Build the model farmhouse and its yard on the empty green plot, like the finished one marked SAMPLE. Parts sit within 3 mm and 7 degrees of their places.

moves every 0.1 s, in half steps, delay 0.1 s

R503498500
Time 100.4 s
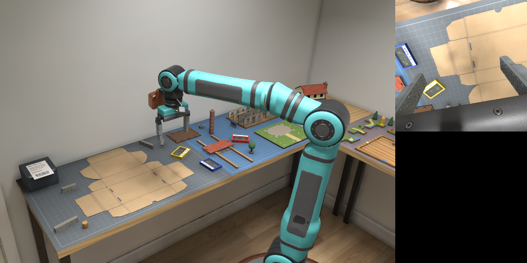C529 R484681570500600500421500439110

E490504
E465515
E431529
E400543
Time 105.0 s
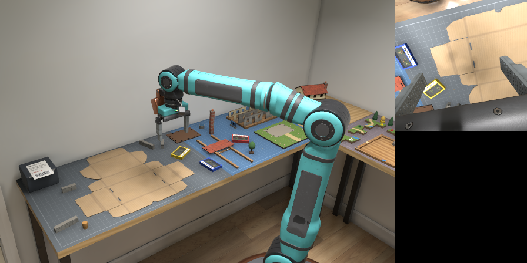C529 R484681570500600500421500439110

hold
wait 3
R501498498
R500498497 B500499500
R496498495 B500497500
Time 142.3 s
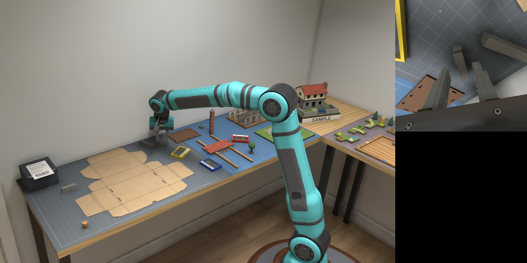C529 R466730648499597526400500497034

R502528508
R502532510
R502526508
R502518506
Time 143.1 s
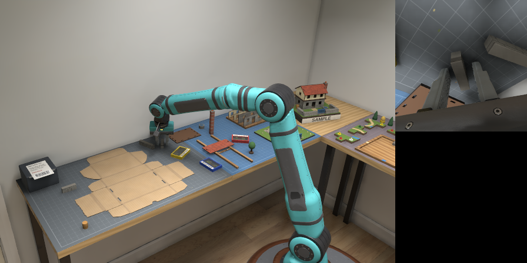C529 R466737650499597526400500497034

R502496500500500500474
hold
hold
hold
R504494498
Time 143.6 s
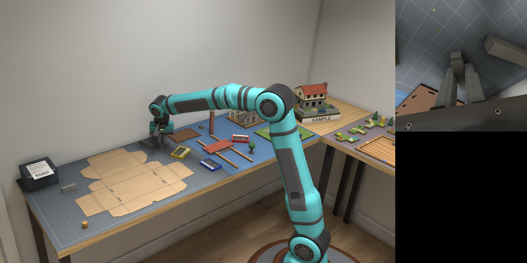C529 R466737650499597526400500497013

R504478498
R512462500
R538450503500498500500
R572450507500494500500
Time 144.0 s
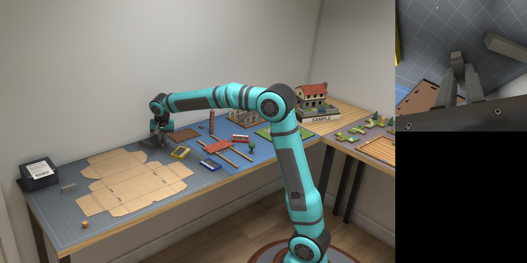C529 R468732650500597526400500496013

R612458510500490502500
R640472513500488500500
R654484512500484500500
R655492513500482500500
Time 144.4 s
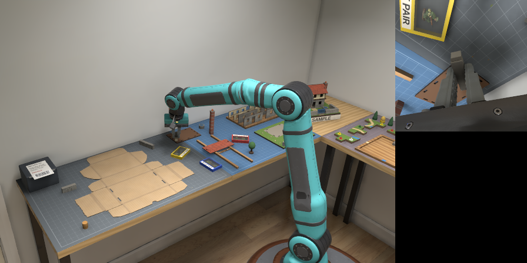C529 R489727652497597525401500489013

R657494513502480500500
R658492514502480498500
R658492513500478498500
R657492512500478498500
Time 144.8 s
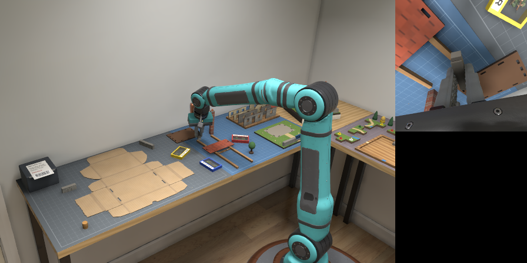C529 R517726654494597525403500477013

R655494513500476500500
R656494512500476500500
R656494512501476498500
R655494511501476498500
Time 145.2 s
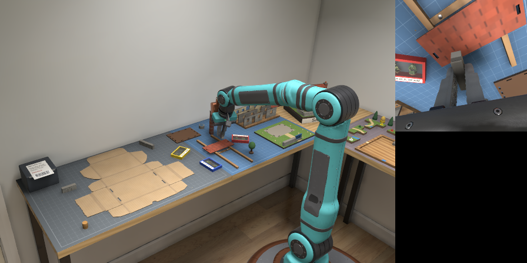C529 R544726657490597524407499463013

R657494511501478498500
R656494513501478498500
R657494512501480498500
R656492513501480498500
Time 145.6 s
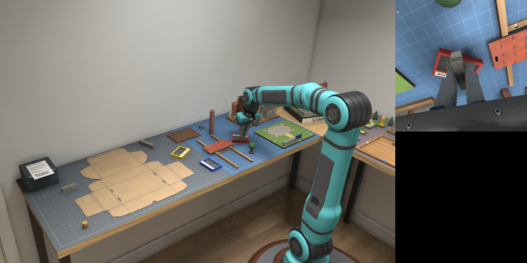C529 R571725659487596523413500450013

R657496511501482498500
R654498512501484498500
R642510509499488497500
R623524505499490497500
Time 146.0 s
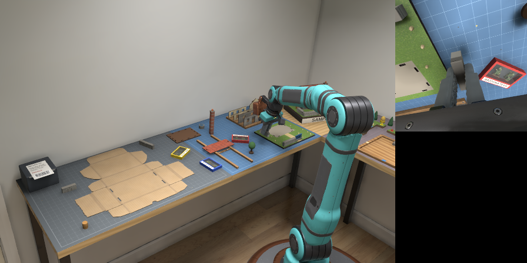C529 R597725661484596522419500442013

R586538497
R549544494
R519532494
hold
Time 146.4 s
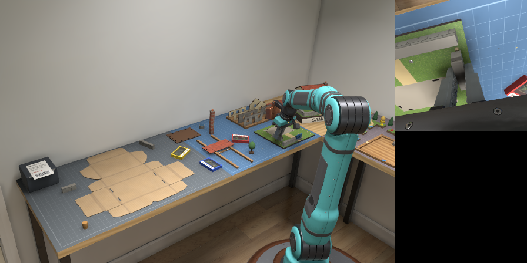C529 R609732661485597521420500440013

R501502498500498500500
hold
hold
hold
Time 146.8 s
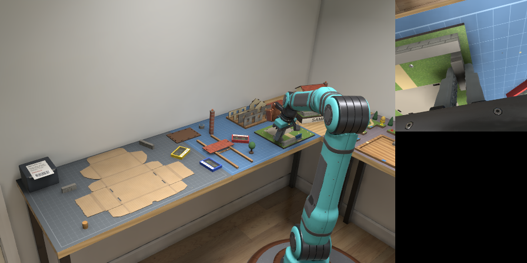C529 R609733661484597521421500439013

hold
hold
R497498498
hold
R498498496
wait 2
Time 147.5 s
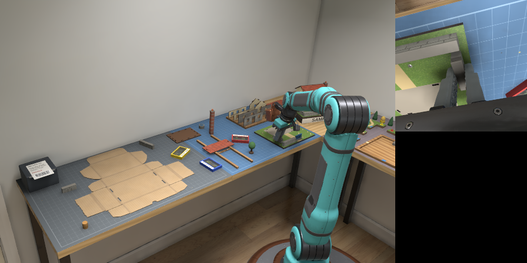C529 R608733661484597521421500439013

R501498496
R502498494
R502500494
hold
R500502497
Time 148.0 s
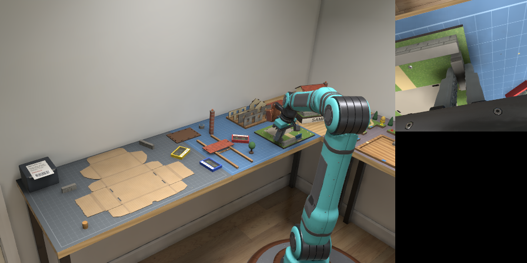C529 R609733660484597521421500439013

R500502497
R500504497
R501506498
R501508498
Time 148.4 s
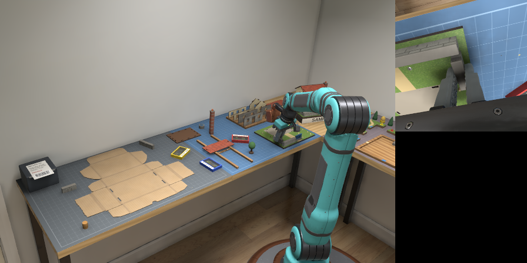C529 R608734660484597521421500439013

R501508498
hold
hold
R500500497500502500512
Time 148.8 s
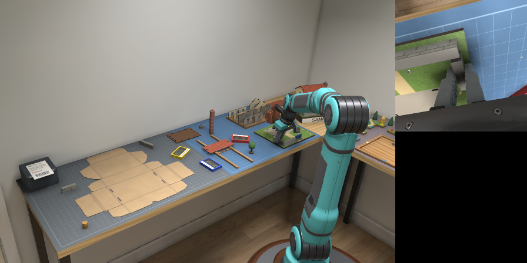C529 R609735660484597521421500439013

hold
hold
hold
R501494498
R504480495
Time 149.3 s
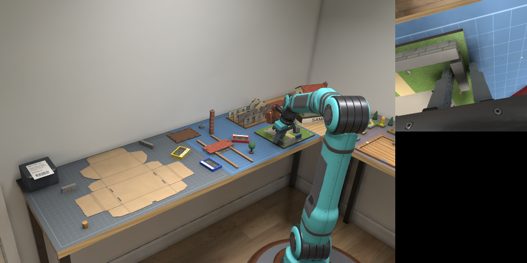C529 R609735660485597521420500440025

R504462491500500500509
R496442485502498501500
R480432480
R444432478502498501500
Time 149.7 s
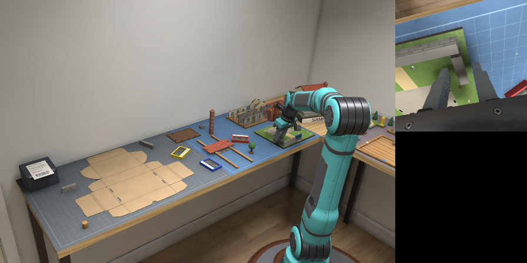C529 R609729658484597521420500439034

R405444475502496501500
R376462478503494502500
R359476479505492504500
R351488482505492507500
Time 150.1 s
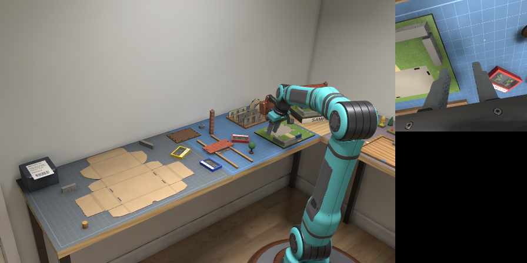C529 R592720655483596522422501437034

R347496482505492507500
R347500484505492507500
R347502483505490507500
R347502484506490508500
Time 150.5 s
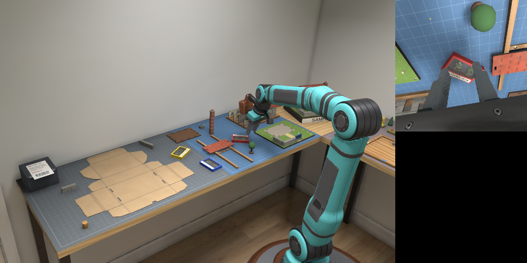C529 R566719652480595524425501434034

R348502484506488508500
R348500485506488508500
R345502485506488508500
R346502485507488510500
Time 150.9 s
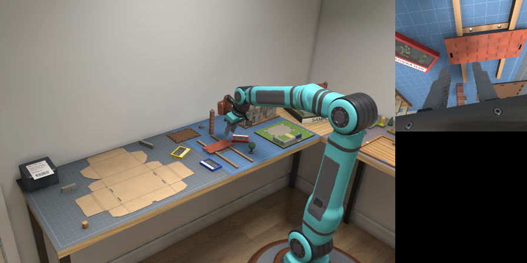C529 R540720650475593526430501429034

R346502485507488510500
R348500484505488509500
R347502483505488509500
R345502484505490509500
